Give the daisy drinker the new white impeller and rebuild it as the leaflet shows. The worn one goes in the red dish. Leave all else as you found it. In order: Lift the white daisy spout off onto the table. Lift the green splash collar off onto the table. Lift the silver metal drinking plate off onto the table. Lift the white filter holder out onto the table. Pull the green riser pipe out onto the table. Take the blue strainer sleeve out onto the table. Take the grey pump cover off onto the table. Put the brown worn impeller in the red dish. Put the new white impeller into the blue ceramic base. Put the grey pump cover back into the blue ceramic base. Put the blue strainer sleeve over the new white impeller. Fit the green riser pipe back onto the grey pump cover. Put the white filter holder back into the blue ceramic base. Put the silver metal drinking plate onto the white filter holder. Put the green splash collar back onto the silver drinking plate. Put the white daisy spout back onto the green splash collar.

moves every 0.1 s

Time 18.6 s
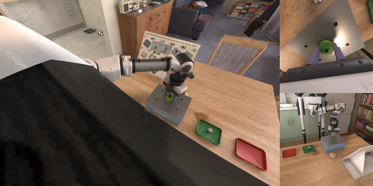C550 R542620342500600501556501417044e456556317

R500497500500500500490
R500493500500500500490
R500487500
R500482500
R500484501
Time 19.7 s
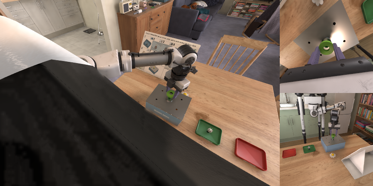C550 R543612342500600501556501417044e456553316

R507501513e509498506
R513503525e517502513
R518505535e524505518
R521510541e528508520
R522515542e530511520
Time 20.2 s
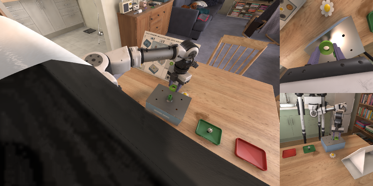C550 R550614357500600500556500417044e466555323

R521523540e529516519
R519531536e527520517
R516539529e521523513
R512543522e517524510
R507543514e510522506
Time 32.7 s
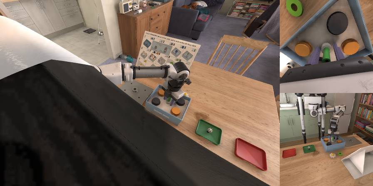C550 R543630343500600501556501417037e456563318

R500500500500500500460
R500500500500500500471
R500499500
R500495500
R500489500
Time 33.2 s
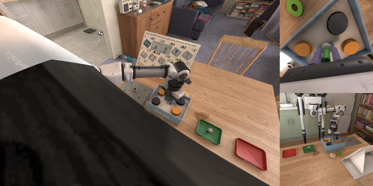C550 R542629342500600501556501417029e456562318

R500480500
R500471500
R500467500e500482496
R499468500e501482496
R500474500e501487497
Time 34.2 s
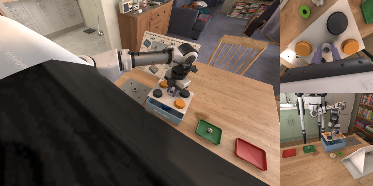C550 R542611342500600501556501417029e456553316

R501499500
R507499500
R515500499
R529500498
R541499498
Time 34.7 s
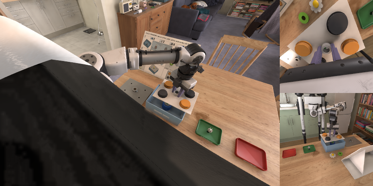C550 R549611342500600501556501417029e462553320

R549499497e544496524
R552500497e548495522
R554500497e550498520
R554500497e551500517
R553499497e551499513
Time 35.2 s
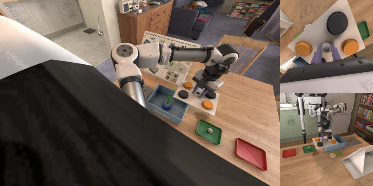C550 R580611340500600501556501417029e487551331

R552499497e551500510
R552502497e551502507
R552507497e550506505
R546518498e545511503
R537531499e537516502
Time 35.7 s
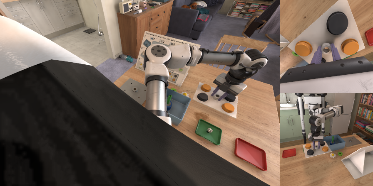C550 R605614339500600501556501417029e515554335

R523543499e524523503
R511548499e512526504
R503548500e506523503
R500542500
R499529500
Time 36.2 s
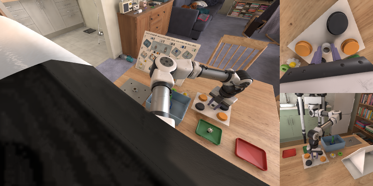C550 R612640339500600501556501417029e522566336

R499517500
R499510500
R500508500500500500521
hold
R500502500
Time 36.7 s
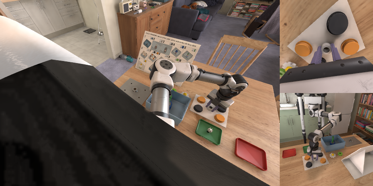C550 R612644339500600501556501417032e523569337

hold
hold
hold
hold
hold
R500492500
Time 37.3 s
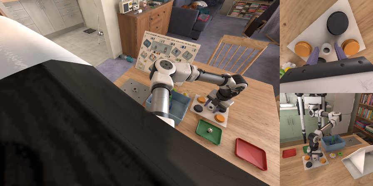C550 R611644339500600501556501417050e523570337

R499482500
R497468500e495482499
R494457500500500500487e492475498
R486451501e484473498
R475453502e475473497
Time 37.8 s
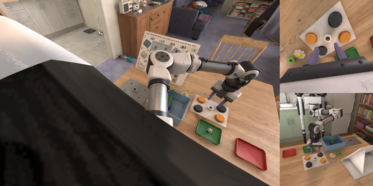C550 R607624339501600502556501417048e518560336

R464461503
R455471503
R449483503
R445492503e447494491
R444497503e446496488
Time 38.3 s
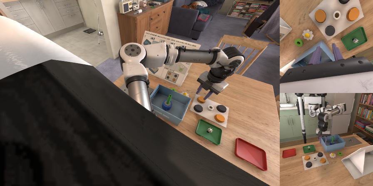C550 R581613340501600502556501417037e494552333

R444499503e447499485
R444501503e447500481
R444501503e449502478
R446500503e452503476
R450500503e458503475
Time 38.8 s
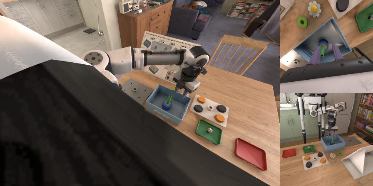C550 R551613342500600501556501417037e465552322

R463501502e469503480
R477501501e482501487
R489500501
hold
hold
hold
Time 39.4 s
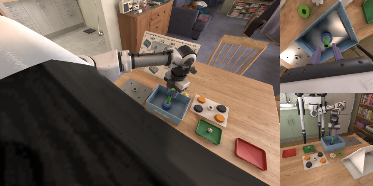C550 R542613343500600501556501417037e456553316

R500505499
R500512499
R500521500
R500527500
R501527500
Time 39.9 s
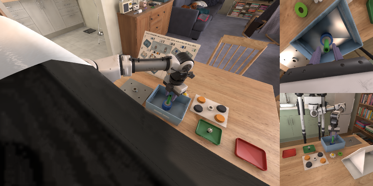C550 R542621342500600501556501417037e456557317

R500522500
R500516500e499505501
R500510500
R500505500
hold
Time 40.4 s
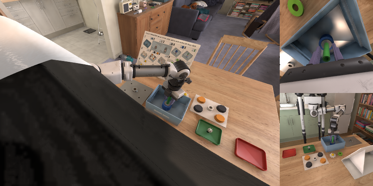C550 R542629342500600501556501417037e456561318

hold
R500500500500500500463
hold
hold
hold
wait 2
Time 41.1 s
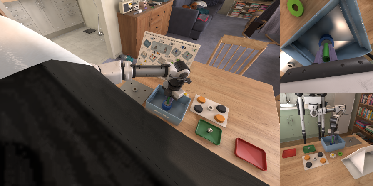C550 R542629342500600501556501417016e456561318

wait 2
R500497500
R500494500
R500489500
R500487500
R500490500
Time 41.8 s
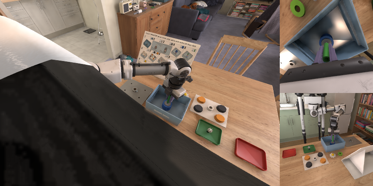C550 R543625342500600501556501417016e456559318

R500492500
R500495500
hold
hold
R499494503
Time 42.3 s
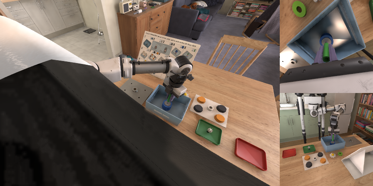C550 R543623342500600501556501417016e456558317

R498488509
R495486523e502494500
R493487536e504495502
R491490546e507499505
R490495550e510502508
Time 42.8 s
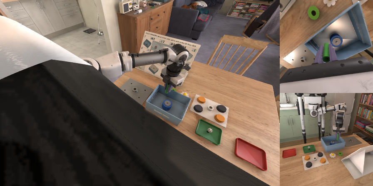C550 R540616357500600501556501417016e458557318

R489499551e512506510
R490502552e514506511
R490509551e516508512
R490517549e517513513
R492527542e517517513
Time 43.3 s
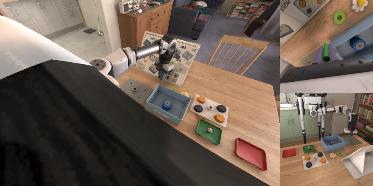C550 R534618382500600500556500417016e466561325

R493536534e514522511
R496540523501500500500e510523508
R498539512e506520505
R499530505e502515502
R500518502e501508501
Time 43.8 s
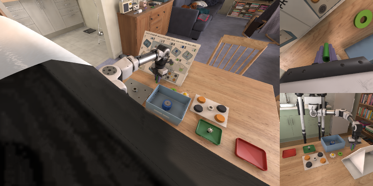C550 R532638395500600501556501417016e471571328

R500511500
R500508500
hold
R500503500500500500520
hold
hold
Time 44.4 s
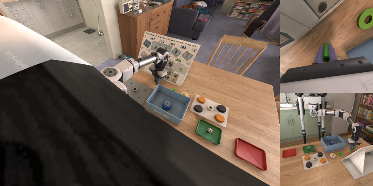C550 R532641395500600501556501417016e471573329

hold
hold
R500500500
hold
hold
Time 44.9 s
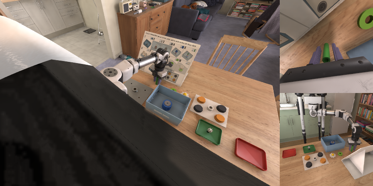C550 R532642395500600501556501417036e471573329

hold
R500493500
R500485500
R500471500
R500459500e500478498
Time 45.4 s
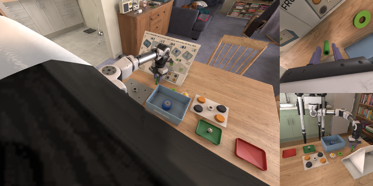C550 R532633395500600501556501417036e470570328

R500452498e500473497
R501452493500500500540
R505465477500499500540
R508481461499497500540
R509494452499496500540e481490487
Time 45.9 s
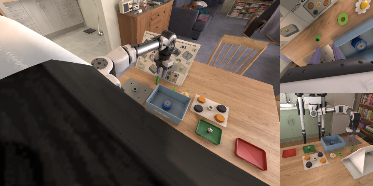C550 R534615386500600501558501418036e466559325

R510500449500496500540e482491487
R511504448500495500531e484493488
R511506448499495500500
R511510448499495500500
R510514450499496500500
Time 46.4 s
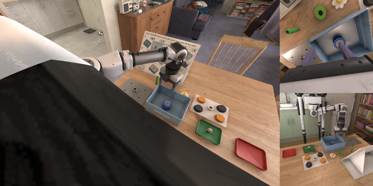C550 R540618356499600502565502424077e458556318

R509520456e493504496
R507524464499499499500e496506498
R505523477e497508500
R502517490
R501510497
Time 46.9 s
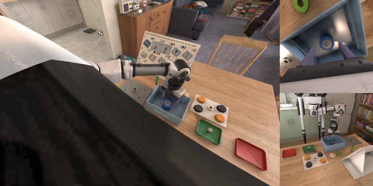C550 R542628342500600501566501425077e456559318

hold
hold
hold
R500506500
R500513500
R500520500
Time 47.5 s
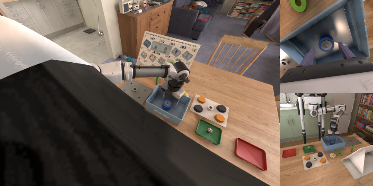C550 R542631342500600501566500425077e456561318

R500524500
R500520500
R500512500
R499506500e500500500
R500502500
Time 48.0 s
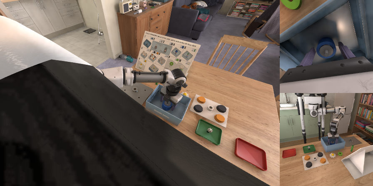C550 R542640342500600501566500425077e456566319

hold
R500500500500500500460
R500500500500500500460
R500500500500500500460
hold
R500500500500500500460
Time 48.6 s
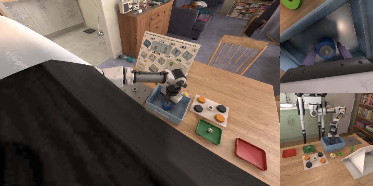C550 R542640342500600501566500425060e456565319

R500500500500500500460
R500500500500500500490
R500500500500500500490
R500499500500500500490
R500496500
R500491500
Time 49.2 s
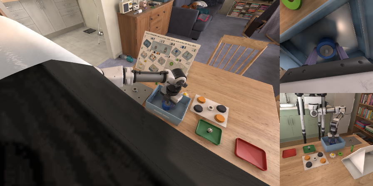C550 R542639342500600501566500425055e456565319

R500483500
R500476500
R500473500e500484497
R500473500
R500478500
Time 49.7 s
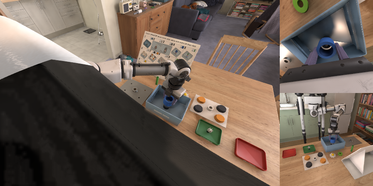C550 R542626342500600501566501425055e456559318

R500485500
R500493500
hold
hold
R498495504
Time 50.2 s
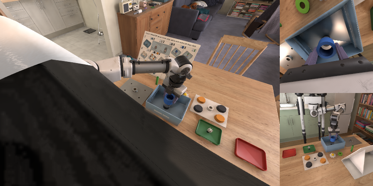C550 R543623342500600501566500425055e456557317

R496489509
R490486522
R485487536500501500500e499496498
R481491544500503500500e501499500
R480495548501504500500e502503502
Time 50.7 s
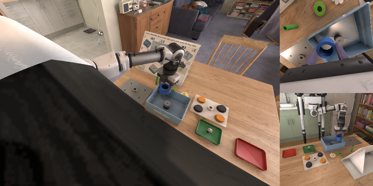C550 R536617356500600500565500424055e455556316

R479497549501504500500e505505505
R479499549501503501500e507505507
R479502549501503500500e510505509
R480505549500504500500
R480510549501504500500
